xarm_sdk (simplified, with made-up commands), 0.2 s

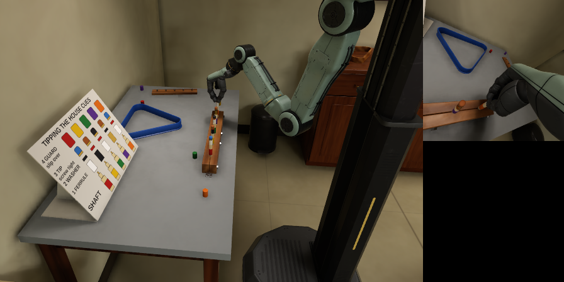R 455 -345 139, 0 0 -100, 81 -58 0, 0, tips 21 44 148, 29 58 147, 8 67 150, -13 48 76. Base. Camera 389 950 767, 6 -83 -55, -100 -7 1
arm.set_servo_cartesian([455.3, -344.9, 138.9, -180.0, -0.2, 54.5])
arm.set_gripper_position(0)
arm.move_thumb(20.8, 43.9, 147.7)
arm.move_index(28.9, 57.9, 146.7)
arm.move_middle(8.3, 67.4, 149.7)
arm.move_ring(-13.3, 48.3, 76.0)
base.move(0.0, 0.0, 0.0)

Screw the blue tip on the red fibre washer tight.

arm.set_servo_cartesian([457.2, -345.6, 139.8, -180.0, -0.2, 49.1])
arm.move_thumb(20.7, 56.6, 143.3)
arm.move_index(28.9, 58.6, 147.3)
arm.move_middle(7.2, 57.9, 145.7)
arm.move_ring(-13.3, 48.3, 73.8)
